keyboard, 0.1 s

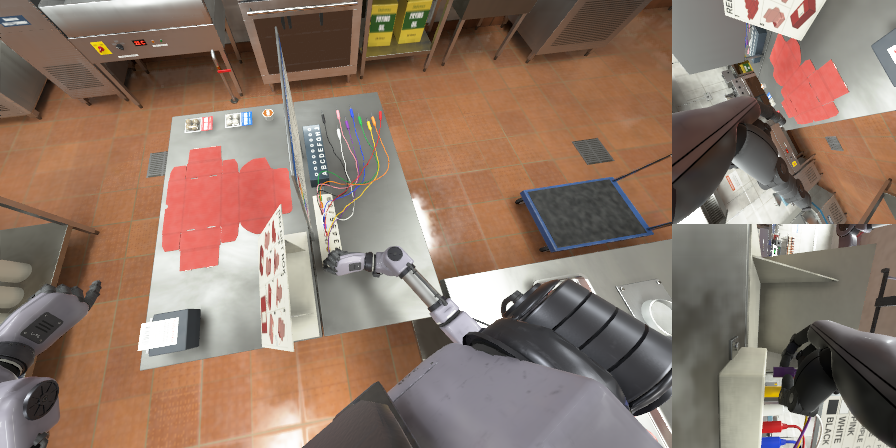R -30 782 184, -71 41 58, -71 -35 -62, 0, tips 11 36 106, 22 56 109, 5 45 63, -12 43 56, -28 40 51. L -573 490 19, -77 49 40, -59 -33 -74, 71, tips 15 12 123, 26 -104 124, 5 -44 74, -11 -40 66, -27 -37 59. Base. Head -34 69. Camera 843, 0 93 36, 100 0 0

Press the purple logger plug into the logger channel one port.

R> f2
